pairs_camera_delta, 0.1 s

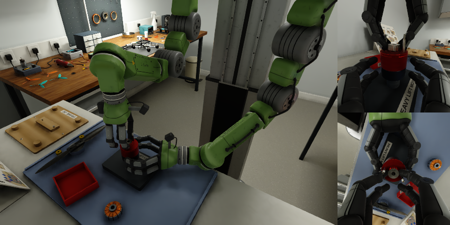R -144 88 619, 0 83 56, -8 56 -83, 22, tips 19 -19 147, 18 19 147, -18 17 147, -18 -17 146. L -119 135 650, -100 -3 4, 5 -56 83, 71, tips 19 44 147, 18 -44 147, -18 -44 147, -18 44 147. Base. Camera 549, 0 -83 -56

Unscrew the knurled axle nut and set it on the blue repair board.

R: position x=+0 y=+1 z=-1 rotation rx=+0.0 ry=-3.7 rz=-2.6 grip=-18 thumb thumb_x=+0 thumb_y=+13 thumb_z=-5 index index_x=+0 index_y=-18 index_z=-8 middle middle_x=+0 middle_y=-16 middle_z=-7 ring ring_x=+0 ring_y=+16 ring_z=-7 | L: position x=+0 y=+0 z=+0 grip=+1 thumb thumb_x=+0 thumb_y=+0 thumb_z=+0 index index_x=+0 index_y=+0 index_z=+0 middle middle_x=+0 middle_y=-1 middle_z=+0 ring ring_x=+0 ring_y=+1 ring_z=+0 | base forward=+0 left=+0 turn_left=+0.0
